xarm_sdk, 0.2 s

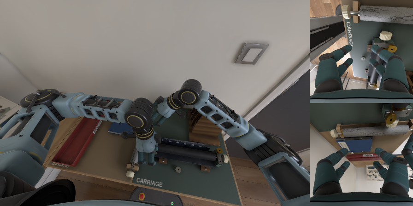R 426 70 175, 7 58 -81, -99 11 0, 60, tips 18 -38 131, 19 38 131, -19 38 131, -19 -38 131. L 264 53 134, -18 -14 -97, 98 -1 -18, 42, tips 19 29 131, 19 -29 131, -19 -29 131, -19 29 131. Base. Camera 132 14 587, 67 11 -74, 16 -99 0
right.set_servo_cartesian([425.7, 70.0, 175.5, -179.8, 36.1, -96.2])
right.set_gripper_position(455)
right.move_thumb(18.4, -37.8, 131.3)
right.move_index(18.6, 38.1, 131.0)
right.move_middle(-18.6, 38.1, 130.8)
right.move_ring(-18.6, -38.0, 131.0)
left.set_servo_cartesian([264.1, 53.0, 133.5, -169.5, 8.0, 90.9])
left.set_gripper_position(320)
left.move_thumb(18.9, 29.4, 130.9)
left.move_index(18.6, -28.9, 131.1)
left.move_middle(-18.6, -29.1, 130.9)
left.move_ring(-18.6, 28.5, 131.1)
base.move(0.0, 0.0, 0.0)

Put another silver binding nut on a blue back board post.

right.set_servo_cartesian([425.9, 69.4, 175.2, -179.7, 36.1, -96.2])
right.set_gripper_position(454)
right.move_thumb(19.2, -37.2, 131.3)
right.move_index(18.6, 38.2, 130.9)
right.move_middle(-18.6, 37.6, 130.8)
right.move_ring(-18.6, -37.6, 131.0)
left.set_servo_cartesian([244.3, -14.9, 124.0, -175.9, 9.2, 62.9])
left.move_thumb(18.8, 29.5, 130.6)
left.move_index(18.6, -28.9, 131.0)
left.move_ring(-18.6, 28.8, 131.2)
base.move(0.0, -0.1, 0.0)
